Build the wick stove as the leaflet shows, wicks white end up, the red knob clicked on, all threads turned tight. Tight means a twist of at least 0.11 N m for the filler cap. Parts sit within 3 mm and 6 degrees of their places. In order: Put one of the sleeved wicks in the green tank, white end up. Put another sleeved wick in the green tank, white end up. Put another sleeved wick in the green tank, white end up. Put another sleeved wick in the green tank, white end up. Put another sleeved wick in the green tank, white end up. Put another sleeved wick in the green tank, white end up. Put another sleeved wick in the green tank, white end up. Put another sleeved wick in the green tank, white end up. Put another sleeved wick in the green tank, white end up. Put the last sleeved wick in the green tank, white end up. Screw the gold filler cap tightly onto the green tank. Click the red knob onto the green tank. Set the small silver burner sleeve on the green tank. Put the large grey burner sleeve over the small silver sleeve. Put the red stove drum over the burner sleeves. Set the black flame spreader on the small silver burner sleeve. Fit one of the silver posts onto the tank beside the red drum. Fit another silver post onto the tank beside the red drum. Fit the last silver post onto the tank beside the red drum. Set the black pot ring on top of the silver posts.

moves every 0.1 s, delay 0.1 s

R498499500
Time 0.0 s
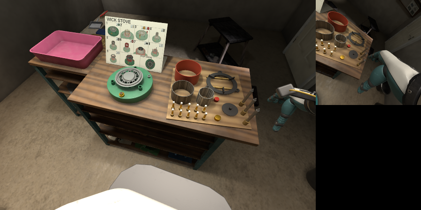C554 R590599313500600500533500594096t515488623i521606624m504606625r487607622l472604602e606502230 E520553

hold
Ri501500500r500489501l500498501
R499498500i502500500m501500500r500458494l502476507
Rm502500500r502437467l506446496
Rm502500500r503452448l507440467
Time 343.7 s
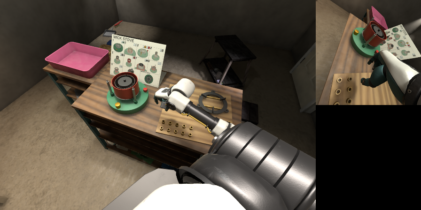C552 R500652369500600504427498569034t515513625i515580626m506544574r490540566l479539559e572611292 E461552

R541510511502519500500
R549515513503522501500
R555519515504523501500
R557520515504523502500
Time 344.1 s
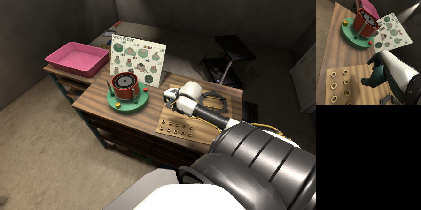C552 R513655373501600505443496582034t515513625i515580626m506544574r490540566l479539559e581603291 E461552

R558520515504523501500
R559518514503523501500
R560517513503523501500
R561515511504523501500
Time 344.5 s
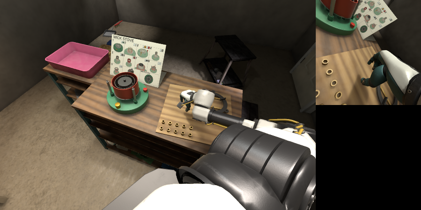C552 R535663379501600510471491595034t515513625i515580626m506544574r490540566l479539559e590592291 E461552

R563513509504523501500
R563510507504523501500
R563508506505523501500
R558506504505521501500
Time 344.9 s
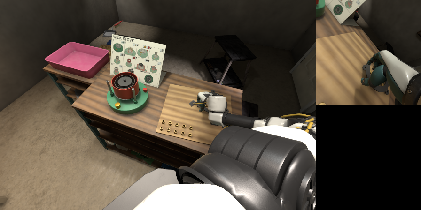C552 R560669383503599514500486599034t515513625i515580626m506544574r490540566l479539559e594585291 E461552

R547506502505516501500
R533505500504511501500
R517504499502506501500
R506501499
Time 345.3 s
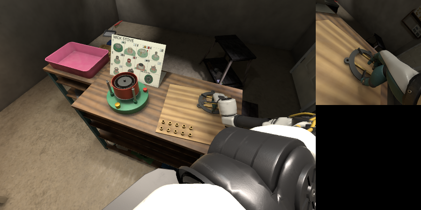C552 R579672384505598519522480595034t515513625i515580626m506544574r490540566l479539559e595584290 E461552

hold
hold
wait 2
R499497500
R498496500
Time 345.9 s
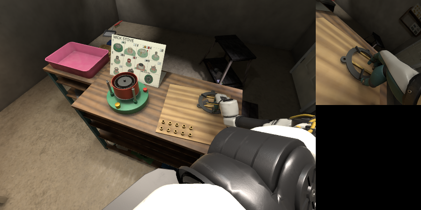C552 R581673384505598519525480595034t515513625i515580626m506544574r490540566l479539559e595584289 E461552

hold
hold
hold
R500505500500500499500
